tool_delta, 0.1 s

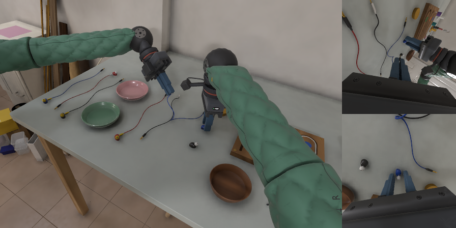R 143 464 491, -1 100 -4, 0 4 100, 25. L 17 400 581, 52 56 -65, 48 -82 -32, 3. Camera 484, 4 66 75, 100 -6 0

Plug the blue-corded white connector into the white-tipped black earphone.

R508486474499500507500 L500500500500500500497
